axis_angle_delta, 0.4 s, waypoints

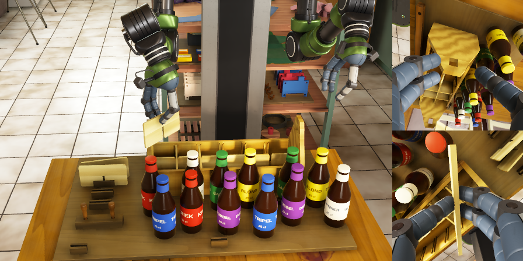R 597 -178 1011, 4 -8 -100, -52 -85 4, 0, tips 0 -10 144, 12 7 146, -12 6 146. L 451 271 1033, 10 -29 -95, 94 34 0, 38, tips 0 28 145, 12 -27 146, -12 -27 146. Base. Camera 1645 1 1599, -86 -7 -51, -8 100 0

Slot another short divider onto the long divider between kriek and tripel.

right position: -7.2 13.6 -0.9; rotation: -0.05 0.04 1.00 23.6; gripper: 0.0; thumb: 0.0 1.9 -1.0; index: 0.0 -1.5 -0.7; middle: 0.0 -1.7 -0.8
left position: 0.0 0.0 0.0; gripper: 3.8; thumb: 0.0 0.0 0.0; index: 0.0 -0.1 0.0; middle: 0.0 -0.1 0.0
base: 0.0 0.0 0.0
